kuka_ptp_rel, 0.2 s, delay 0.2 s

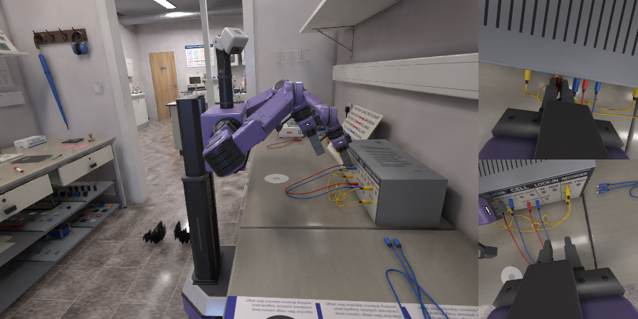R joints 131 89 82 138 -46 -118 93, 392 -308 223, 43 -3 -90, -7 -100 0, 26. L joints 120 -13 61 70 -52 -73 93, 546 -139 114, 41 -3 -91, -8 -100 0, 11. Torso joints 628. Base. Camera 195 -1191 486, -8 95 -31, 100 7 -6

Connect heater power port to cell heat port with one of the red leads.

L: PTP_REL {A1 -0.38, A2 -0.35, A3 -0.08, A4 -1.12, A5 0.24, A6 -0.18, A7 -0.63}
L: GRIP(0.5)
